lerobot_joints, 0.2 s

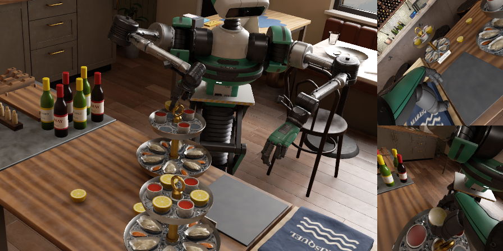R joints 119 48 -118 116 -48 105 78, 283 -215 274, -4 -34 -94, -99 13 0, 44, tips 15 16 124, 24 76 125, 6 74 125, -10 43 56, -22 41 51. L joints 95 52 -98 95 96 -48 -9, 542 143 220, -1 1 -100, -65 76 1, 50, tips 15 -14 125, 24 -79 125, 6 -79 125, -10 -40 66, -21 -39 60. Torso joints 322. Base. Camera 1949 -236 1061, -88 5 -46, 0 100 9
{"right_j1.pos": 119.2, "right_j2.pos": 47.6, "right_j3.pos": -117.6, "right_j4.pos": 116.4, "right_j5.pos": -48.2, "right_j6.pos": 105.0, "right_j7.pos": 77.7, "right_grip.pos": 46, "right_thumb_x.pos": 15.3, "right_thumb_y.pos": 15.8, "right_thumb_z.pos": 124.4, "right_index_x.pos": 23.6, "right_index_y.pos": 75.5, "right_index_z.pos": 125.5, "right_middle_x.pos": 6.5, "right_middle_y.pos": 74.1, "right_middle_z.pos": 125.1, "right_ring_x.pos": -10.2, "right_ring_y.pos": 42.6, "right_ring_z.pos": 56.0, "right_little_x.pos": -21.9, "right_little_y.pos": 41.5, "right_little_z.pos": 51.0, "left_j1.pos": 95.5, "left_j2.pos": 52.0, "left_j3.pos": -97.6, "left_j4.pos": 95.2, "left_j5.pos": 96.2, "left_j6.pos": -48.0, "left_j7.pos": -8.5, "left_grip.pos": 52, "left_thumb_x.pos": 14.7, "left_thumb_y.pos": -13.9, "left_thumb_z.pos": 124.6, "left_index_x.pos": 23.7, "left_index_y.pos": -79.5, "left_index_z.pos": 125.3, "left_middle_x.pos": 6.3, "left_middle_y.pos": -78.9, "left_middle_z.pos": 124.9, "left_ring_x.pos": -9.8, "left_ring_y.pos": -40.3, "left_ring_z.pos": 65.8, "left_little_x.pos": -21.2, "left_little_y.pos": -39.1, "left_little_z.pos": 59.7, "t1.pos": 321.7, "forward.pos": 0.0, "left.pos": 0.0, "turn_left.pos": 0.0}

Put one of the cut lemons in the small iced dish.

{"right_j1.pos": 118.4, "right_j2.pos": 47.6, "right_j3.pos": -118.0, "right_j4.pos": 116.4, "right_j5.pos": -48.9, "right_j6.pos": 104.1, "right_j7.pos": 77.9, "right_grip.pos": 31, "right_thumb_x.pos": 16.1, "right_thumb_y.pos": 25.2, "right_thumb_z.pos": 123.1, "right_index_x.pos": 23.3, "right_index_y.pos": 71.3, "right_index_z.pos": 124.5, "right_middle_x.pos": 6.4, "right_middle_y.pos": 69.0, "right_middle_z.pos": 124.0, "right_ring_x.pos": -10.3, "right_ring_y.pos": 42.8, "right_ring_z.pos": 55.7, "right_little_x.pos": -21.2, "right_little_y.pos": 40.6, "right_little_z.pos": 51.8, "left_j1.pos": 95.5, "left_j2.pos": 52.0, "left_j3.pos": -97.6, "left_j4.pos": 95.2, "left_j5.pos": 96.2, "left_j6.pos": -48.0, "left_j7.pos": -8.5, "left_grip.pos": 53, "left_thumb_x.pos": 14.8, "left_thumb_y.pos": -13.5, "left_thumb_z.pos": 124.1, "left_index_x.pos": 23.6, "left_index_y.pos": -78.8, "left_index_z.pos": 125.6, "left_middle_x.pos": 6.2, "left_middle_y.pos": -79.0, "left_middle_z.pos": 124.8, "left_ring_x.pos": -9.8, "left_ring_y.pos": -39.6, "left_ring_z.pos": 65.2, "left_little_x.pos": -20.9, "left_little_y.pos": -39.1, "left_little_z.pos": 59.7, "t1.pos": 321.7, "forward.pos": 0.1, "left.pos": 0.0, "turn_left.pos": 0.0}
